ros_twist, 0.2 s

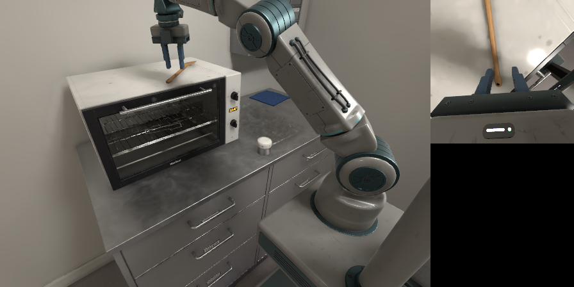R 643 177 1270, 6 -6 -100, -72 -70 0, 38. Camera -58 503 1444, 69 -48 -55, -58 -81 -2

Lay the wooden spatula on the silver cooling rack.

twist: {linear: {x: 0.036, y: 0.015, z: -0.074}, angular: {x: 0.00, y: 0.00, z: 0.02}}
gripper: {position: 0.035}
